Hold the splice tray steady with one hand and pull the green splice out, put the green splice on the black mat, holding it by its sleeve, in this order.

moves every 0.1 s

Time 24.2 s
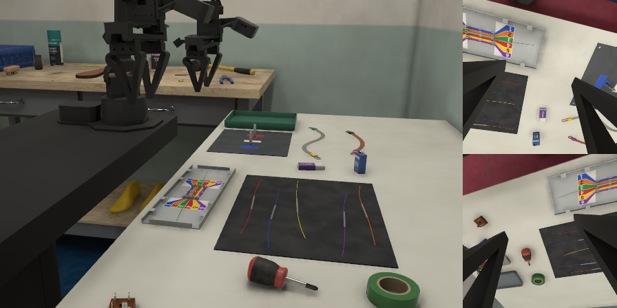C517 R466534422498600499517502599066 L485542496499600502518499598066

R501490500502500498493 L501492499498500498494
R500490501503499497500 L501494496498497498500
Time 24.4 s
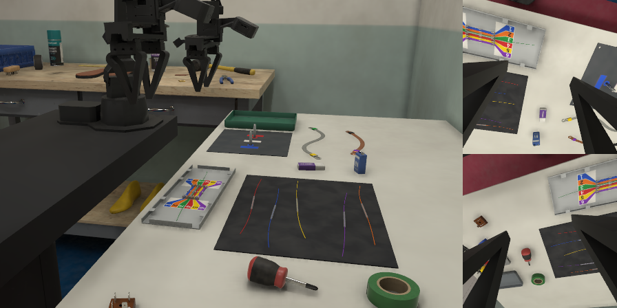C517 R466534422498600499517502599059 L485542496499600502518499598060

R500491503506498495490 L501496493498492498492
R500495506508496493500 L501500488498486498500
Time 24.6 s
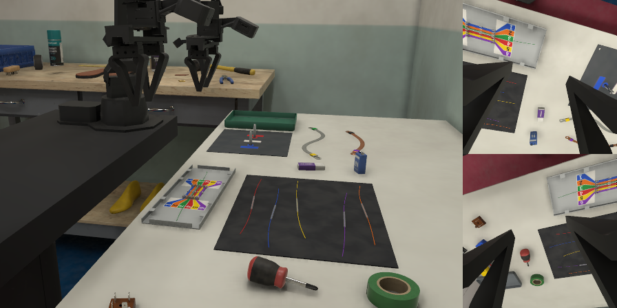C517 R466535422499600499517501599052 L486542496499600501515499599054

R501496509511495491492 L500503482498481499495
R502499512512495489500 L500505476498479498500
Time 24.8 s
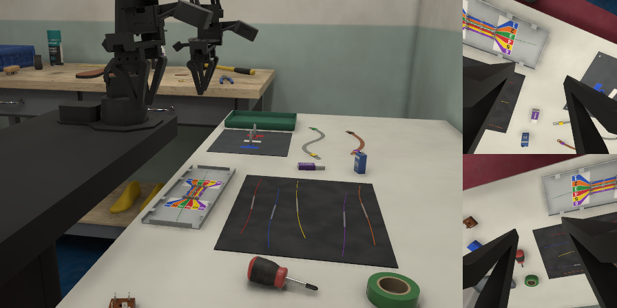C517 R467537423502600505514495599044 L485544494499600502501498600049

R503503515513495489493 L500506471498477498494
R503506517513495488500 L500508468498476498500
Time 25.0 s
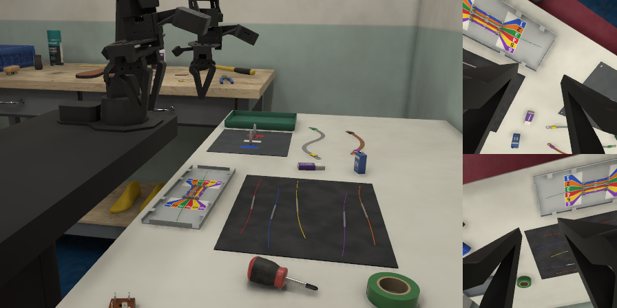C517 R468539425506599509512491599037 L485545491499600502491498600043

R504509518513496489492 L500509467497476498494
R504510518512496489500 L500510467497476498500
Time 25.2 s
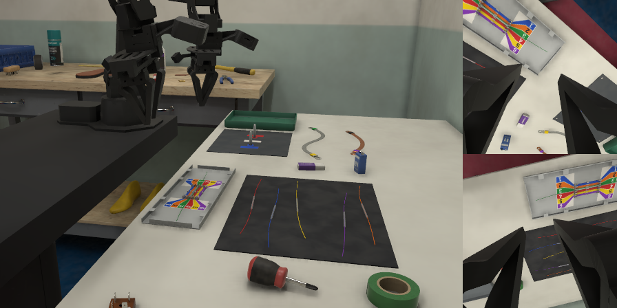C517 R468544428511598516509483598029 L485549486499600502474498597037

R505511518512496489493 L500511468497476498494
R506513517512495489500 L499512469497476498500
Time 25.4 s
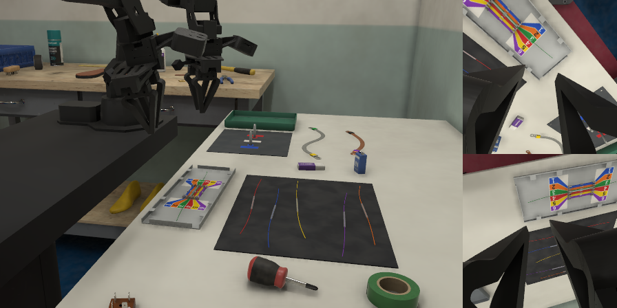C517 R469549430515597521507478597022 L485552482499600502461498592031

R506514517512495488493 L498512470497476498495
R506515517511496489500 L498512470497476498500
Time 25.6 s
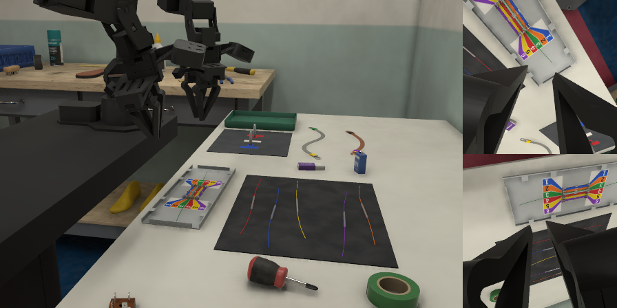C517 R470553432519595526503473596015 L485555478499600501448499585026

R506517516511496489494 L498512471498476498494
R505519516510496490500 L498514473498476498500
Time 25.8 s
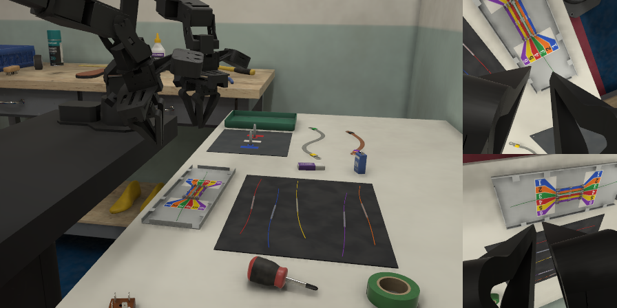C517 R471557435523592531500468595008 L484558474499600501437498577020

R506523515509497491492 L499515475498476498494
R506526514 L499517477497476498500
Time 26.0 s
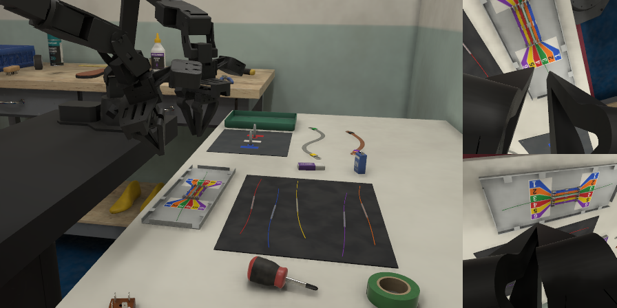C517 R472561436526590535497464593000 L484562471499600502426498568014

R505526513 L499518478497476498500
R504526512 L499520481498476498500
